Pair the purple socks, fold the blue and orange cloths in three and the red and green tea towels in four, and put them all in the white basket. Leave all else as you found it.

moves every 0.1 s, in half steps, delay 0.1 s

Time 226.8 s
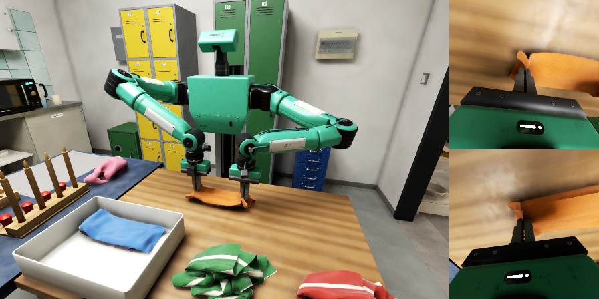C522 R471616437501600500595499468003e397515471 L518617422499600500405499532003e609557444

R495490504 L504488501
R495494504
hold
hold
hold
R493496503 L502494501
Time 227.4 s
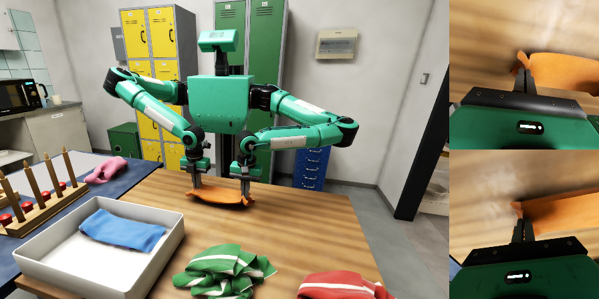C522 R471614437501600500595499468003e397514472 L518615422499600500405499532003e610556444

R493492503 L502490501
R495486504 L502484501
R497480505 L502480501
R496476502 L502476501
R496474502 L501474503
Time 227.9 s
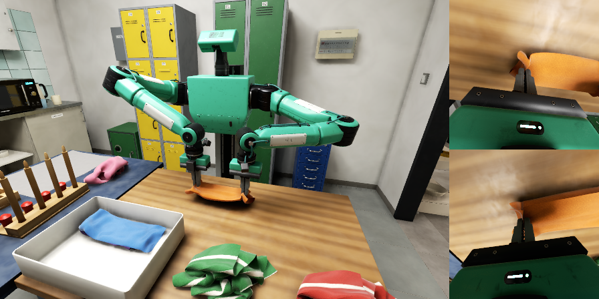C522 R471611437501600500595499468003e396512472 L518611422499600500405499532003e610555443

R496478502 L499476502
R498482503 L499480502
R498486503 L499486502
R499488502 L501488503
hold
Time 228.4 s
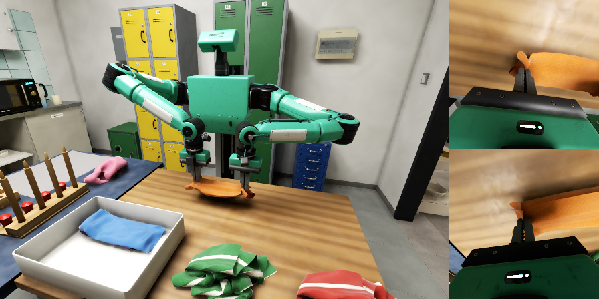C522 R471606437500600500595500468003e396510473 L518606423500600500405500532003e609553443

L500496500
R498498503
hold
hold
B501500500
B508500500
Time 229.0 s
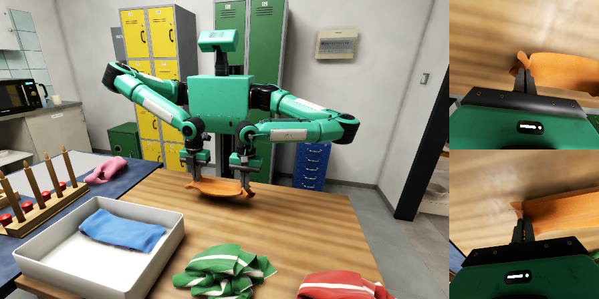C522 R471606437500600500595500468003e396509473 L518606422500600500405500532003e609553443

B521500500
B534500501
B542500501
B545500501
B542500500
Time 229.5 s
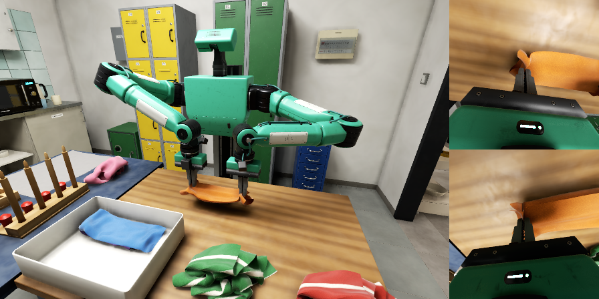C522 R467606425500600500595500468003e392510461 L515606410500600500405500532003e606553431

L502494508500500500500 B534500500
B521500500
hold
hold
hold
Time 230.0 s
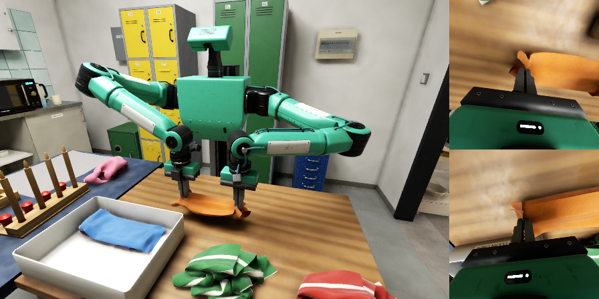C522 R463606410500600500595500469003e388509447 L511606396500600501405500532003e602553417

hold
hold
R498500499 L498500499
L499496504
R499496504
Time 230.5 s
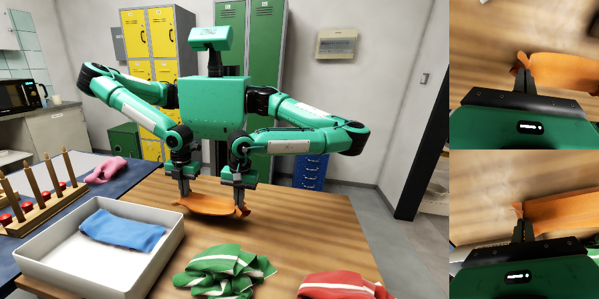C522 R464606411500600500595500468003e388509447 L511606396500600500405500532003e602553417

hold
hold
R494490498 L495490497
R487480494 L490480493
R482470488500498500500 L482468490500498500500
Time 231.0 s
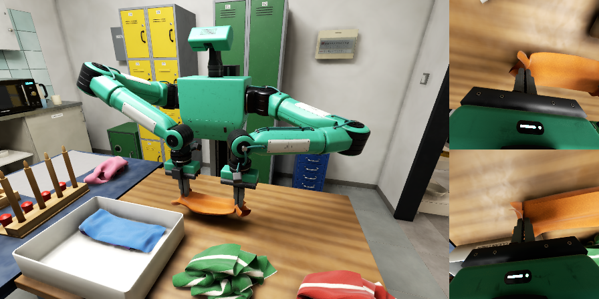C522 R463604410500600500595500468003e387508448 L510605396500600500405500532003e601552416

R477462484 L477460487
R470456480500498500500 L471454482500496500500
R465454476500496500500 L466452479
R458462473500496500500 L459460474498496499500
R453472470 L453472473498496499500
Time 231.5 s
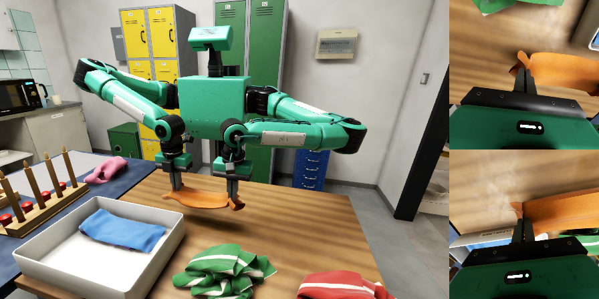C522 R456594405500600501596500471003e382506452 L503594391499600500404499530003e592549411

R447484471499498502500e479500512 L447484471
R444494471496498502500e479502512 L444494471497500501500
R443498473e477506513 L443498473
R442500475497500501500 L444498476497500501500
R441498476497500501500 L442498475496500502500
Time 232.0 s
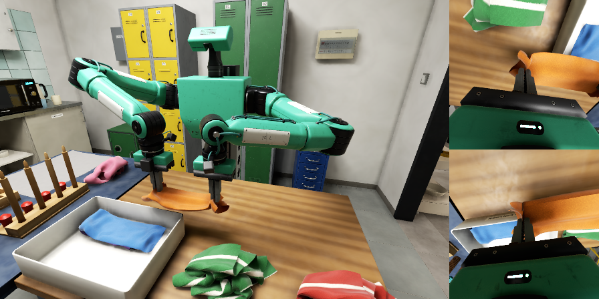C522 R443592397500600499596500472003e377506455 L491592383500600500404500528003e581548406

R441498476 L441498476
R441498476496500502500 L443498477497500501500e441494486
R441500476 L441498476496500499500e440490488
R441498476 L441496476494500501500
R443498477497502501500 L443498477
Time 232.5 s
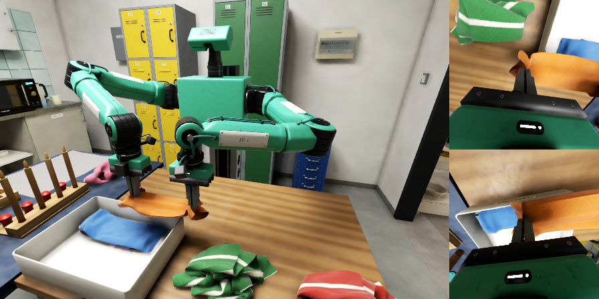C522 R426592389499600497596500472003e369508459 L473592376499600497404500528003e562547401

R444498476 L444498476
R442498475496500502500 L443498473497500501500
R443498473 L444498471496500502500
R444498471496500502500e494510501 L446498470496500502500
R447498468e498510499 L447496468494500501500
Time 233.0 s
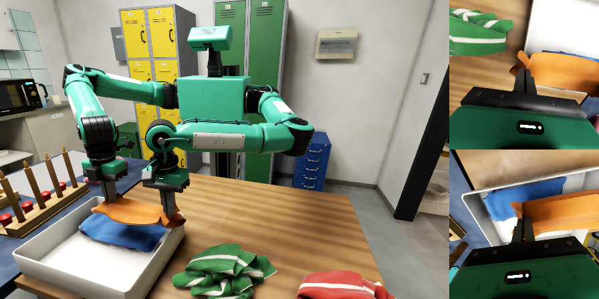C522 R412592383498600495596500472003e365511461 L460592369499600496404500528003e549546400

R449498465494500501500e501512496 L449498465493500503500
R450502463494500501500 L451500462493500503500
R452504460493500503500 L454504461493500503500
R453508458493500503500 L455506459493500503500
R456512458493500503500 L456510458493500503500
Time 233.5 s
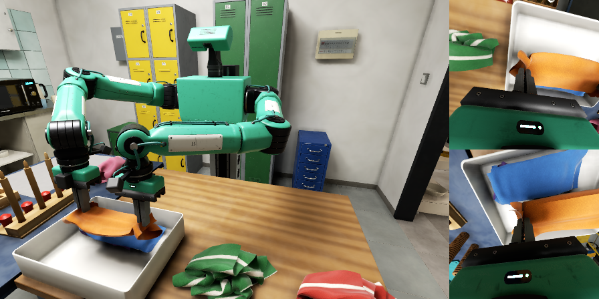C522 R397593372497599490596500472003e365515460 L444593358497600491404500528003e530544402

R461518461493500503500 L461518458492500502500
R466528465492500504500 L469528464491500503500
R480542476 L481542478e463514511
R494554491 L495554489
R501552498 L501552496
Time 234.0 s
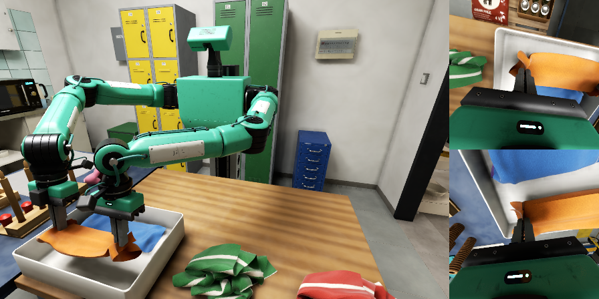C522 R389600363496599486596500472003e366521458 L436600349496599486404500528003e519546404

R500542500 L503544499
R501530503 L503532502
R501520503 L503522502
R501510503 L503510502
hold
